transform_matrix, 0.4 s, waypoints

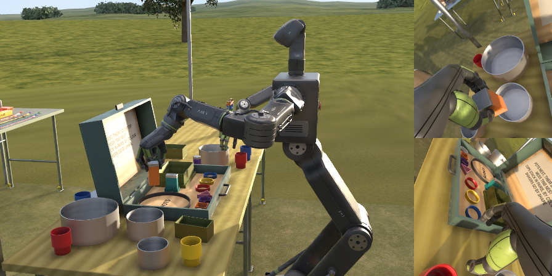R 344 -253 123, 12 12 -99, 35 92 15, 75, tips 15 1 124, 24 92 126, 7 92 125, -10 41 66, -21 39 59. L 453 451 242, 0 -1 -100, -87 -50 0, 29, tips 15 -24 124, 23 -68 125, 6 -68 125, -10 -43 56, -22 -42 51. Base. Camera -69 1691 668, 25 -94 -24, -97 -26 -2
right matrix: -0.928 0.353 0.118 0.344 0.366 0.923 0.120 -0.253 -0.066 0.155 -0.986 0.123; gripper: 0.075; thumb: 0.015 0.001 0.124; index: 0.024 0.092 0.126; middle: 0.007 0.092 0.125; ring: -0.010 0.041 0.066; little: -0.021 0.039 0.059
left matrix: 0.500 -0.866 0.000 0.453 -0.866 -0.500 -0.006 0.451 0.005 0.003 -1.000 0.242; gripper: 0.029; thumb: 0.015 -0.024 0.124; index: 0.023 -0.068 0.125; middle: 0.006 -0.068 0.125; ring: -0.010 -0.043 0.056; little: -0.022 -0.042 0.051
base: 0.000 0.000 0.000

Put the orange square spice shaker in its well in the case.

right matrix: -0.997 0.060 0.053 0.324 0.064 0.995 0.075 -0.283 -0.048 0.078 -0.996 0.127; thumb: 0.015 0.002 0.124; index: 0.024 0.092 0.125; little: -0.021 0.039 0.060
left gripper: 0.014; thumb: 0.015 -0.041 0.120; index: 0.023 -0.059 0.123; middle: 0.006 -0.060 0.122; ring: -0.011 -0.043 0.056
